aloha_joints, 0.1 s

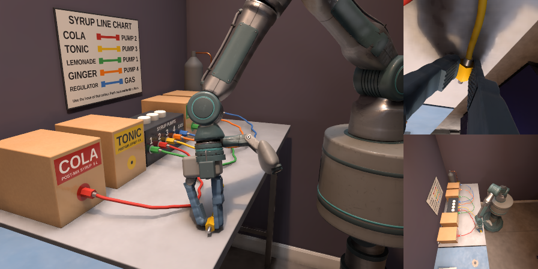R joints -68 47 101 37 34 -87, 171 560 16, -29 17 -94, -82 -56 15, 18. Torso joints 236. Base. Camera -217 977 382, 69 -67 -28, -70 -72 0
[-1.180, 0.825, 1.762, 0.639, 0.598, -1.510, 0.20, 0.236, 0.000, 0.000, 0.000]

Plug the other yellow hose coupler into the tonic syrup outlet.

[-1.180, 0.808, 1.766, 0.629, 0.610, -1.497, 0.00, 0.236, 0.000, 0.000, 0.000]
